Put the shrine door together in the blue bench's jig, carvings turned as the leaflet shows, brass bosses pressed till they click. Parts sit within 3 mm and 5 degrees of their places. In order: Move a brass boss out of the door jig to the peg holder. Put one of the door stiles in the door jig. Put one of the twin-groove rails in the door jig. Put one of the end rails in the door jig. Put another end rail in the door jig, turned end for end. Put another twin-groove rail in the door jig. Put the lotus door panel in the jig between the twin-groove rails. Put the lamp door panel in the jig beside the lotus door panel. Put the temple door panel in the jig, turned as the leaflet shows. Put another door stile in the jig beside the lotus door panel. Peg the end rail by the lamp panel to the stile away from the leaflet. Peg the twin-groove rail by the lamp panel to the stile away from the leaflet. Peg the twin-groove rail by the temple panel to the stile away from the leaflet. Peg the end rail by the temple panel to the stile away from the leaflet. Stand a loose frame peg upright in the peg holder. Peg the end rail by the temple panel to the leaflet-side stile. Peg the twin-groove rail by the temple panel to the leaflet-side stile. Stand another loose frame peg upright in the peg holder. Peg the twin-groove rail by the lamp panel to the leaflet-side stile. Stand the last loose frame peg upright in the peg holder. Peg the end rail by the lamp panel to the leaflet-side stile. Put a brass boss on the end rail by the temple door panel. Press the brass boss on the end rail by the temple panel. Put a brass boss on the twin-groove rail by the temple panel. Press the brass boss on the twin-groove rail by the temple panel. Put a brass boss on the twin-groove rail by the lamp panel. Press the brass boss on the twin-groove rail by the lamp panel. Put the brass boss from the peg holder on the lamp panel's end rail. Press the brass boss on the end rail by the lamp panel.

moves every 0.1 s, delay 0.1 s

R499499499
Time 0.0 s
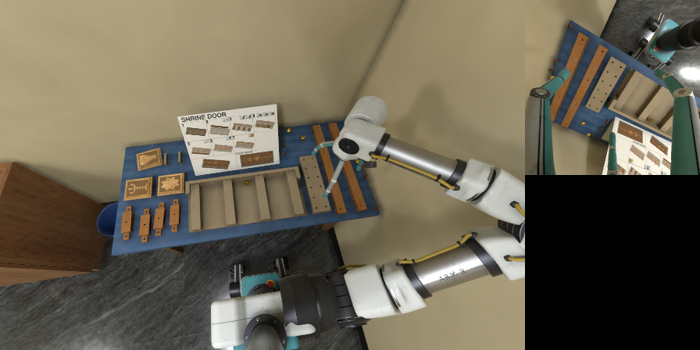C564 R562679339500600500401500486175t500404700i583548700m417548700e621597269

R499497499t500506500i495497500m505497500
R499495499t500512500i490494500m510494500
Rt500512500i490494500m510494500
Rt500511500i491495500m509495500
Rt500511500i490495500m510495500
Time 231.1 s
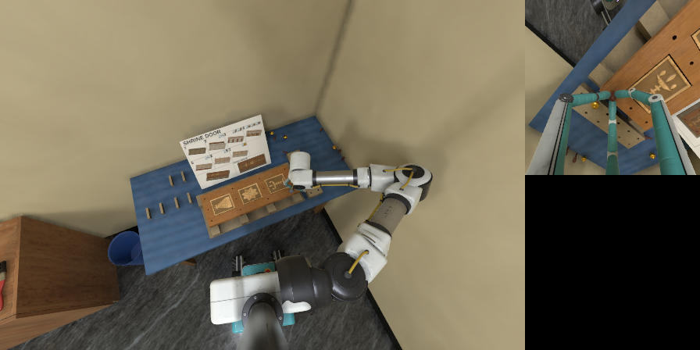C564 R541765360507599507439498579009t500489698i510506699m491505699e615662320

R499507499
R499510499
R499510499
R499507498e498501501
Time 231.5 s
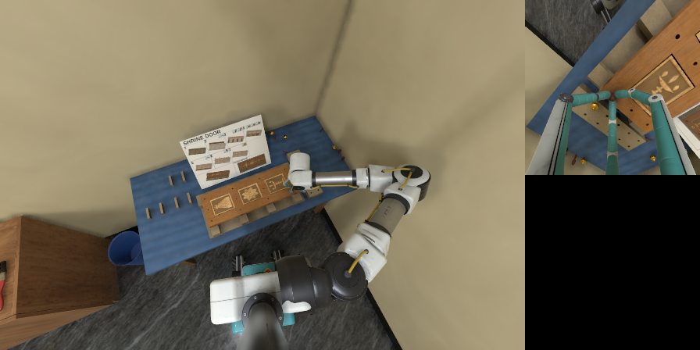C564 R541768360507599507439498579009t500489698i510506699m491505699e615663321

Ri483490493m515490494
hold
hold
hold
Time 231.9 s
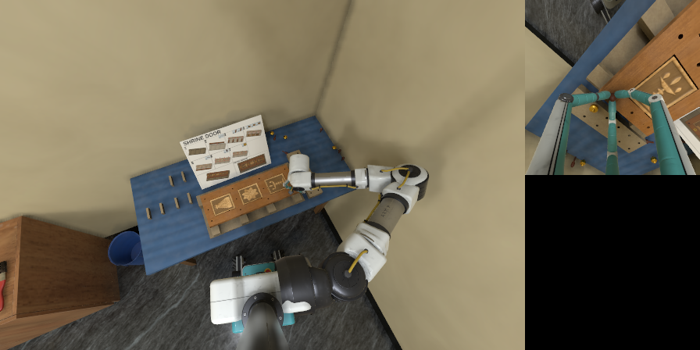C564 R541769360507599507439498579009t500489698i510505699m490505699e614663321

Rt500506498i492495497m508495497
Rt500501500i500500501m501500500
Rt500499500i501500500m499500500
Rt500498500i502501500m499501500
Ri502501500m499501500
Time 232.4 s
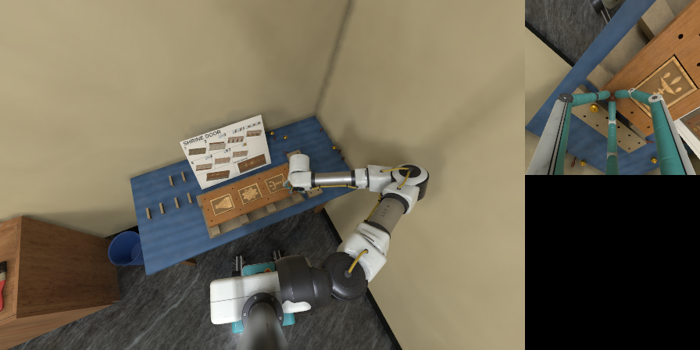C564 R541769360507599507439498579012t500487699i511506699m489506700e614663321

hold
R499494499
R498486498i503501501
R501475501i502501500
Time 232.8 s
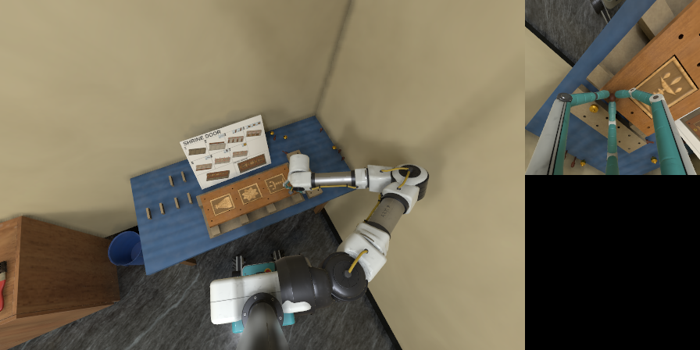C564 R541769360507599507439498579014t500486699i512507699m488506700e615663321

R508468505500499499500t500499500i501501500m498501499
R520470513500497498500t500498501m498501500
R534479523499496497500i501501501
R545489532499495497500
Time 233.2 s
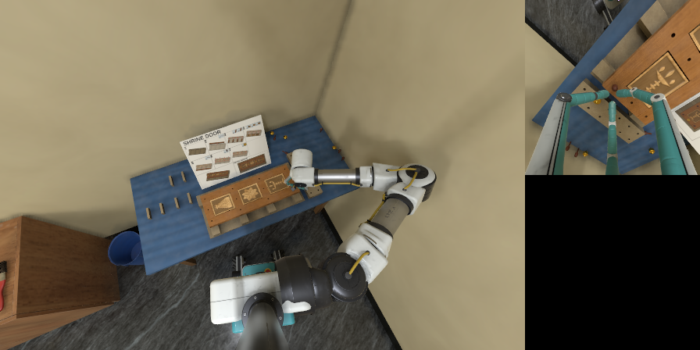C564 R545759363508599508437499578018t500485699i513507699m486507699e618659318

R551495535499495497500t500499500m500501500e512491487
R552498536500495497500
R552498536500495497500
R552498536500496497500
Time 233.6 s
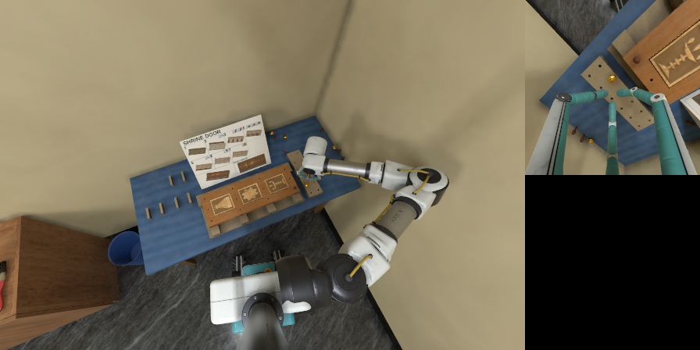C564 R562757375510599507433502574020t500484700i514508700m486508699e622655314

R553498537500496497500
R552499537500496497500
R552499537500495496500e498498502
R552499536500495496500e495498506
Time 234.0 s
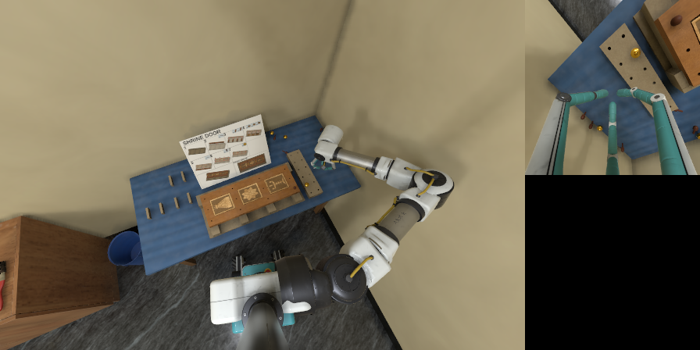C564 R581757388513599507429504570020t500484700i514508700m486508699e622655313

R552499536500495497500
R551503535500495497500
R550509534500495497500
R547520530500495496500
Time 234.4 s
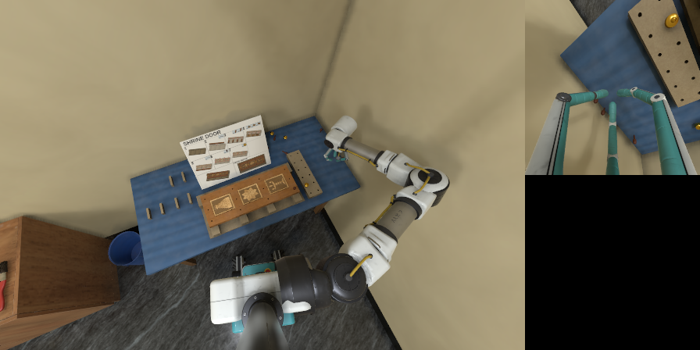C564 R599760401516599507425507566020t500484700i514508700m486508699e619657316

R540532525500495496500
R530536518501496497500e482518518
R518533510501497498500
R509523504
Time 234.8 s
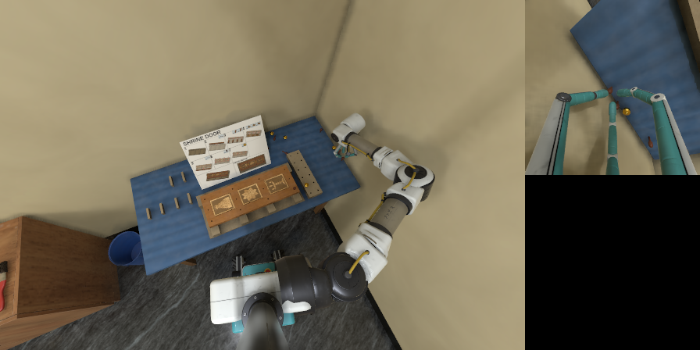C564 R612770410518598507422510562020t500484700i514508700m486508699e613662321

R503511501
hold
hold
hold
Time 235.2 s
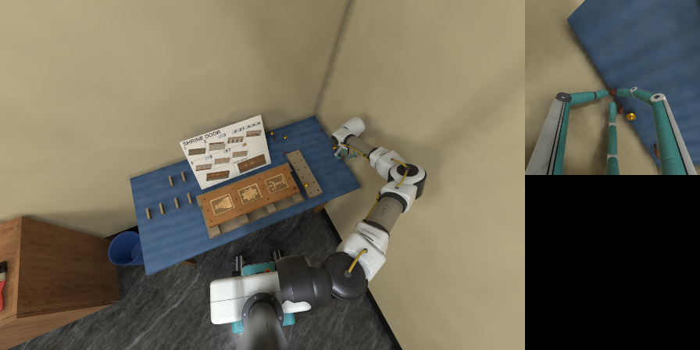C564 R614775411519598508421511561020t500484700i514508700m486508699e612664322

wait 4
R499498498
hold
hold
R500504499
R501511500
R501515500
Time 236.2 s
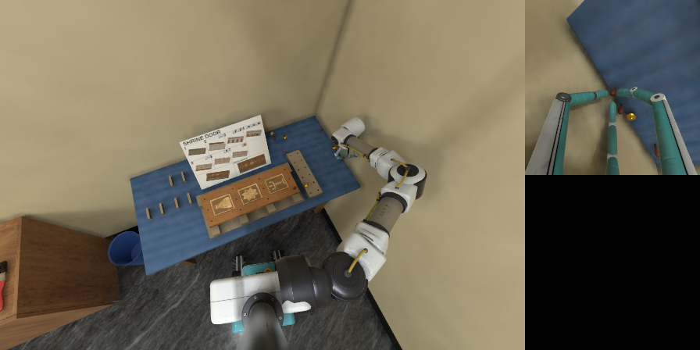C564 R614775411519598508421510561020t500484700i514508700m486508699e612665322

R502515500
R501510499
R500504499
hold
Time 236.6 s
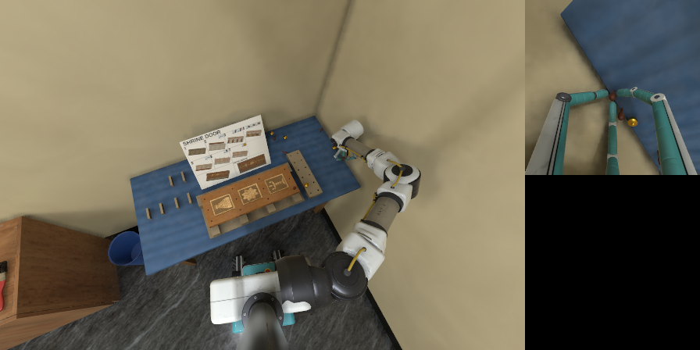C564 R615780411519598508422511561020t500484700i514508700m486508699e610667323

Rt500503500i497498500m502498500
Rt500505500i495497500m504497500
Rt500505500i495497500
Rt500505500i495497500m504498500
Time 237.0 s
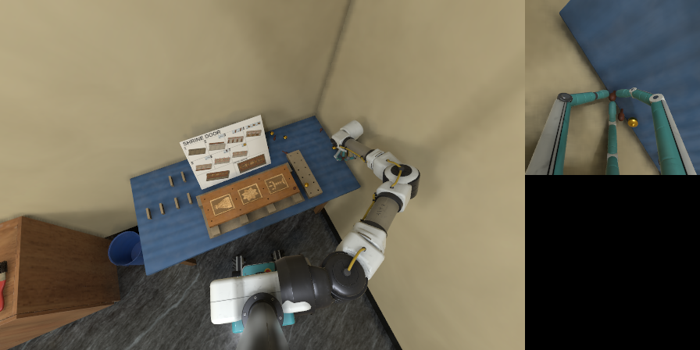C564 R615781411519598508421510561013t500487700i511506700m488506700e610667323

Rt500503499i496498498m504498498
Rt500508497i489494495m511494495
Rt500512495i483490492m517490493
Rt500513495i482490492m517490493
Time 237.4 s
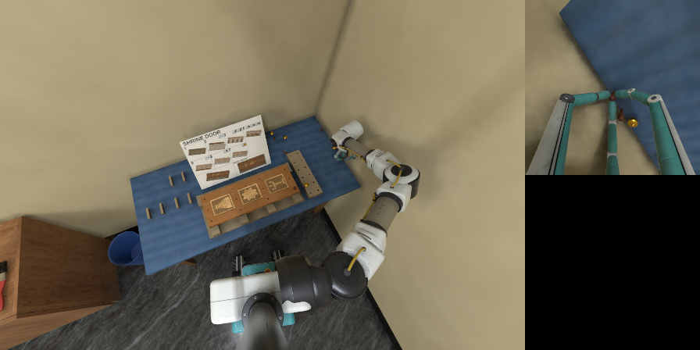C564 R615781411519598508421511561010t500489699i510506699m490506699e610667323

hold
hold
R496489495
R492481490
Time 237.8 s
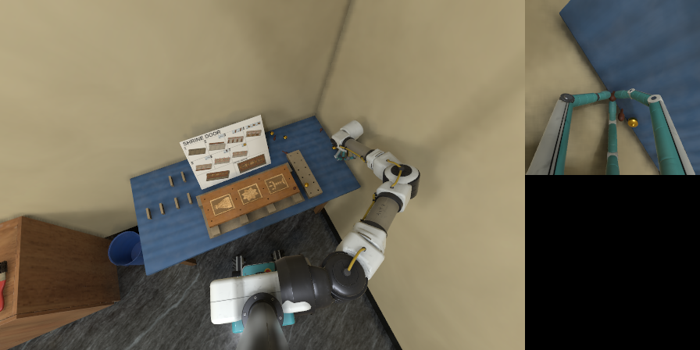C564 R615781411519598508422511561009t500490699i509506699m490506699e610667323

R481476476
R470477462
R461479451e526486474
R457479447e523487475
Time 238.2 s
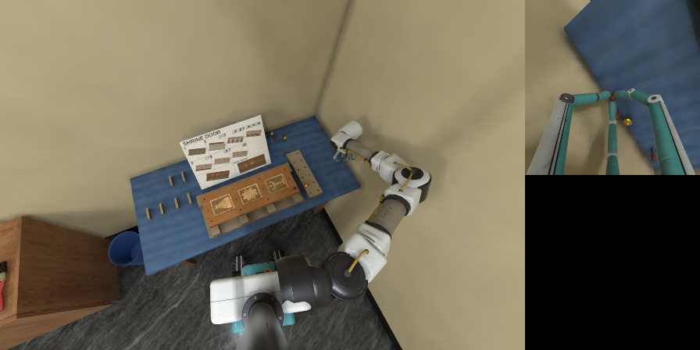C564 R608774403519598508421510561009t500490699i509506699m490506699e619662315

R456480446499500501500
R456480446
R457481446
R457480446
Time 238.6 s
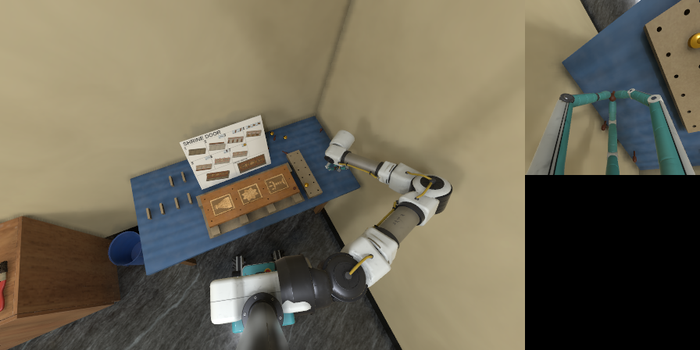C564 R593768385519598508421510561009t500490699i509506699m490506699e626659307

R456480446499500501500
R455481448
R452483451e503496496
R447485455499500501500e496495507
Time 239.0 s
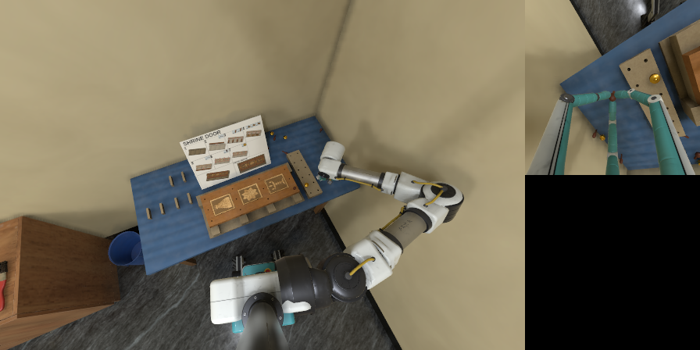C564 R579761367518598508421510561009t500490699i509506699m490506699e629659303

R442488462
R437490469
R434494477
R431496483499500501500
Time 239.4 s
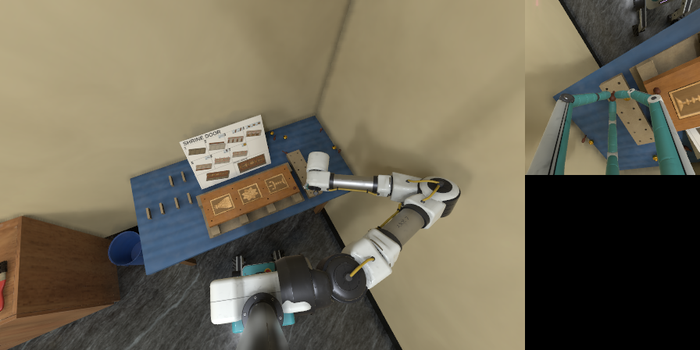C564 R559757355518598508421509561009t500490699i509506699m490506699e622658312

R430499486e458503545
R429499488
R430499488i484490493m517489492
R430499488
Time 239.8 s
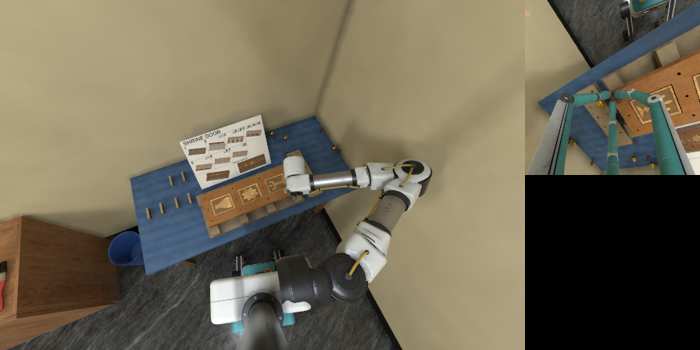C564 R536757350517598507421510561009t500490699i509505699m490506699e606659328

R432500488499500502500
R436502489e448507529
R449505491
R464508493
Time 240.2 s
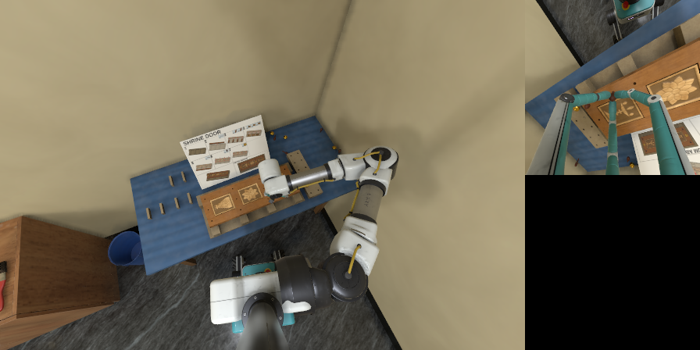C564 R514757346516598506421509561009t500490699i509505699m490506699e588662339

R480507495
hold
hold
R499499499
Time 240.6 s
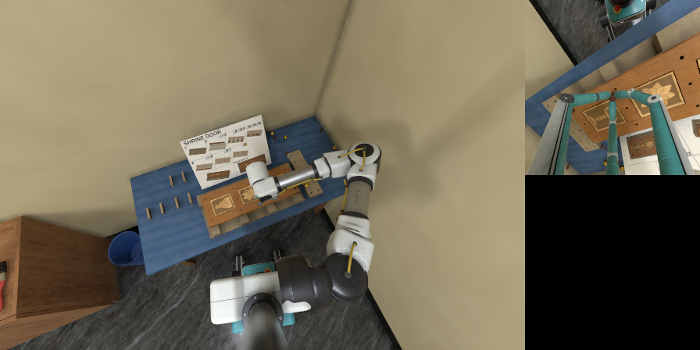C564 R507760345516599506421509561009t500490699i509505699m490506699e584663341

hold
Ri484491493m516488492
hold
hold
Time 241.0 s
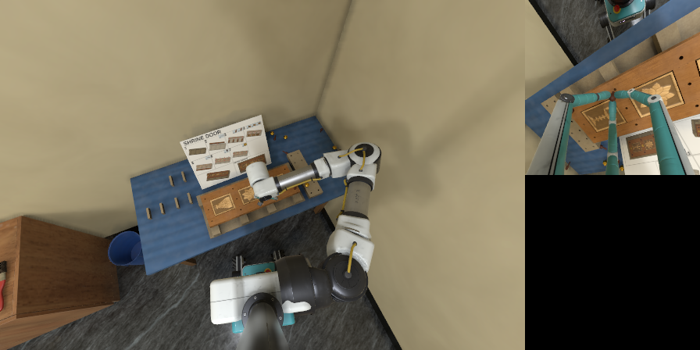C564 R507760345516599506421509561009t500489699i509505699m490506699e584663341

hold
hold
hold
R499500500
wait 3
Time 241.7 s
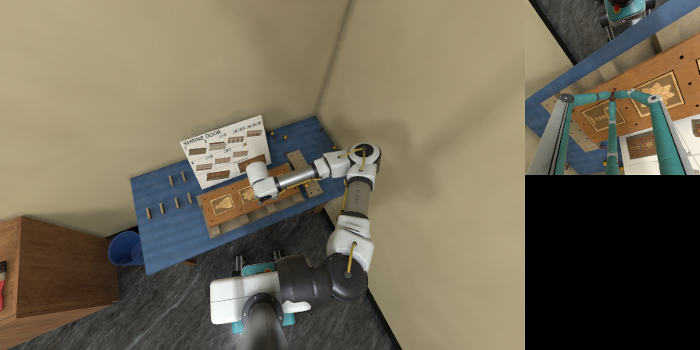C564 R507760345516599506421509561009t500489699i509505699m490506699e584664341

R500503501498500504500
R501508502496500507500
R502509502496500507500
R501508500
R500507499
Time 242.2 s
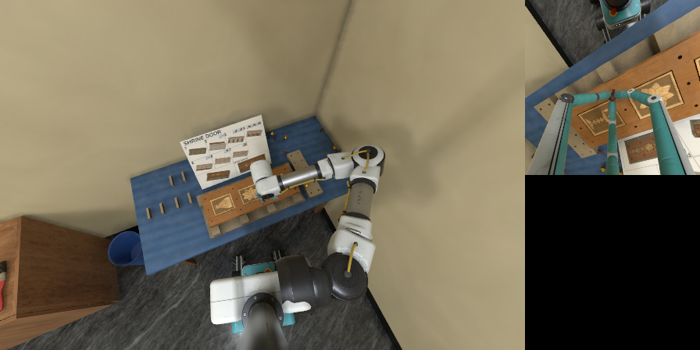C564 R507763346509600502420506560009t500489699i509505699m490506699e588666339

R499507499
hold
R499502499
hold
